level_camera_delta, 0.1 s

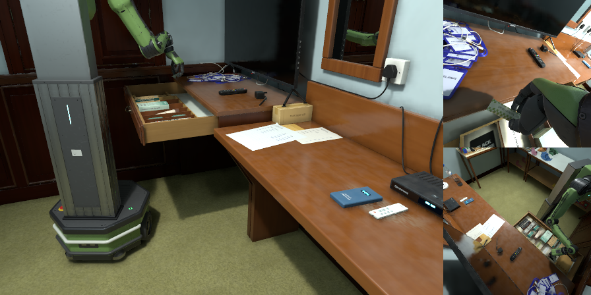R -276 345 1956, -15 97 18, 88 22 -43, 19, tips 15 28 124, 24 61 125, 6 63 125, -10 43 56. Base. Camera 1226, 0 39 92, 100 0 0

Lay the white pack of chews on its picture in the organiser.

R502512456500523495485t501513497i499494498m500494498r500500500 B500500500
